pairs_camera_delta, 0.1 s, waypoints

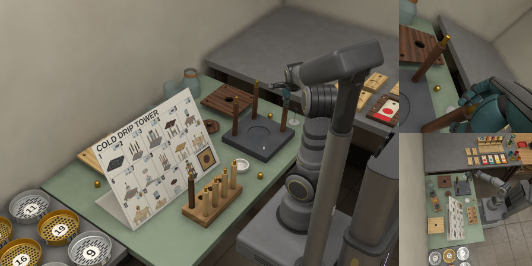R 313 -114 1822, 1 78 63, 12 -62 77, 25, tips 12 20 104, 20 59 105, 5 58 105. Base. Camera 1237, -1 -77 -63

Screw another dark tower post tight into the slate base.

position x=+1 y=-2 z=+0 rotation rx=-0.2 ry=-27.9 rz=-23.0 grip=-1 thumb thumb_x=-1 thumb_y=+1 thumb_z=+0 index index_x=+0 index_y=+0 index_z=+0 middle middle_x=+0 middle_y=-1 middle_z=+0 | base forward=+0 left=+0 turn_left=+0.0
